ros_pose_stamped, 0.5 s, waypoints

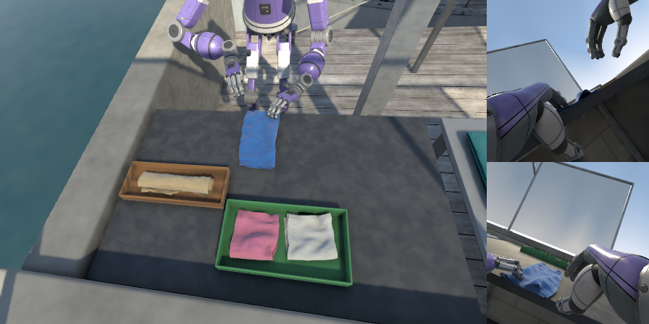R 483 -68 862, 64 31 -71, 74 0 67, 41, tips 15 19 124, 21 75 125, 4 75 125, -13 76 122. L 536 74 776, 71 -41 -57, -50 29 -82, 71, tips 15 -5 125, 21 -91 125, 4 -91 126, -13 -90 122. Base. Camera 1305 132 1647, -51 -16 -85, -13 99 -11
right_pose: {position: {x: 0.4828, y: -0.0677, z: 0.8622}, orientation: {x: 0.613, y: 0.692, z: 0.353, w: 0.147}}
right_gripper: {position: 0.0413}
right_thumb: {thumb_x: 0.0146, thumb_y: 0.0186, thumb_z: 0.1243}
right_index: {index_x: 0.0209, index_y: 0.0749, index_z: 0.1253}
right_middle: {middle_x: 0.0039, middle_y: 0.0750, middle_z: 0.1251}
right_ring: {ring_x: -0.0125, ring_y: 0.0757, ring_z: 0.1219}
left_pose: {position: {x: 0.5358, y: 0.0744, z: 0.7763}, orientation: {x: -0.443, y: 0.769, z: -0.400, w: 0.230}}
left_gripper: {position: 0.0710}
left_thumb: {thumb_x: 0.0148, thumb_y: -0.0046, thumb_z: 0.1246}
left_index: {index_x: 0.0210, index_y: -0.0908, index_z: 0.1251}
left_middle: {middle_x: 0.0040, middle_y: -0.0905, middle_z: 0.1255}
left_ring: {ring_x: -0.0129, ring_y: -0.0896, ring_z: 0.1217}
base: {forward: 0.0000, left: 0.0000, turn_left: 0.000}

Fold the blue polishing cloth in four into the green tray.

right_pose: {position: {x: 0.4831, y: -0.0676, z: 0.8621}, orientation: {x: 0.613, y: 0.692, z: 0.353, w: 0.147}}
right_gripper: {position: 0.0410}
right_thumb: {thumb_x: 0.0148, thumb_y: 0.0192, thumb_z: 0.1243}
right_index: {index_x: 0.0209, index_y: 0.0742, index_z: 0.1252}
right_middle: {middle_x: 0.0040, middle_y: 0.0743, middle_z: 0.1250}
right_ring: {ring_x: -0.0125, ring_y: 0.0758, ring_z: 0.1219}
left_pose: {position: {x: 0.5357, y: 0.0834, z: 0.7745}, orientation: {x: -0.444, y: 0.769, z: -0.398, w: 0.229}}
left_gripper: {position: 0.0670}
left_thumb: {thumb_x: 0.0149, thumb_y: -0.0045, thumb_z: 0.1246}
left_index: {index_x: 0.0203, index_y: -0.0854, index_z: 0.1259}
left_middle: {middle_x: 0.0040, middle_y: -0.0882, middle_z: 0.1245}
left_ring: {ring_x: -0.0128, ring_y: -0.0892, ring_z: 0.1217}
